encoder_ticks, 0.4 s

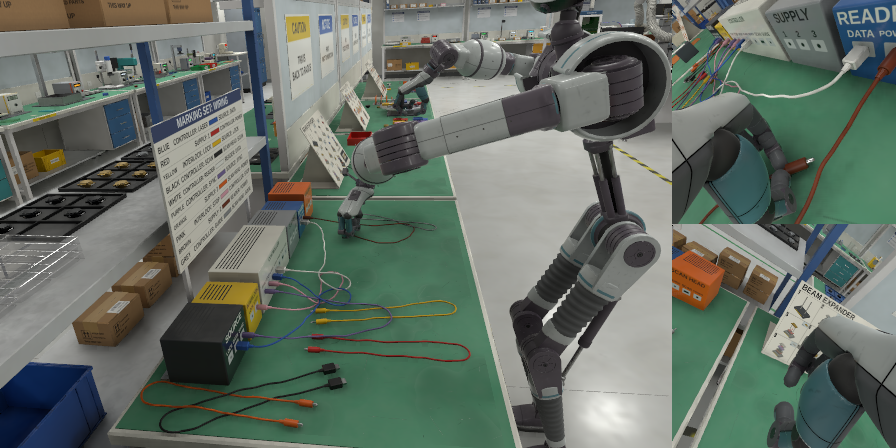R joints 135 106 -107 134 67 -73 41, 476 -497 310, 0 0 -100, 99 -17 0, 10, tips 25 36 133, 26 80 135, 9 54 93. L joints 96 9 -108 85 59 -102 150, 675 -53 0, 0 0 -100, -38 -92 0, 0, tips 24 -46 132, 28 -67 134, 9 -54 88. Torso joints 510. Base. Camera 501 1360 675, 14 -90 -40, -99 -13 -5
3588,3250,831,3575,2816,1221,2510,10,25,36,133,26,80,135,9,54,93,3137,2146,825,3019,2719,888,3753,0,24,-46,132,28,-67,134,9,-54,88,510,0,0,2048

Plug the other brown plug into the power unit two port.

3588,3250,831,3576,2816,1221,2511,10,25,36,134,26,80,135,8,55,93,3163,2163,844,3037,2756,857,3774,0,25,-48,132,28,-65,133,9,-54,83,510,0,0,2048
